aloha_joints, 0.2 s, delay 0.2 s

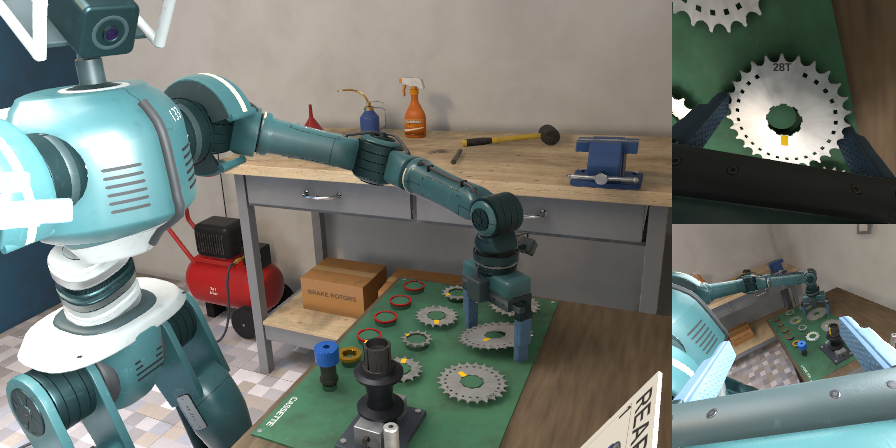R joints 13 43 53 128 -48 98 -12, 266 -289 389, 32 93 -19, 94 -34 -6, 110. L joints 69 33 -77 66 74 -84 -93, 568 237 15, 0 0 -100, 82 -58 0, 110. Torso joints 432. Base. Camera 792 -633 536, -47 82 -33, 88 48 -7
[1.207, 0.569, -1.349, 1.148, 1.287, -1.463, -1.628, 1.00, 0.225, 0.743, 0.921, 2.236, -0.837, 1.712, -0.216, 1.00, 0.432, 0.000, 0.000, 0.000]

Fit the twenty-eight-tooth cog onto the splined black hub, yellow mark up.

[1.219, 0.536, -1.347, 1.103, 1.286, -1.468, -1.641, 0.96, 0.225, 0.743, 0.922, 2.236, -0.836, 1.713, -0.217, 1.00, 0.432, 0.000, 0.000, 0.000]
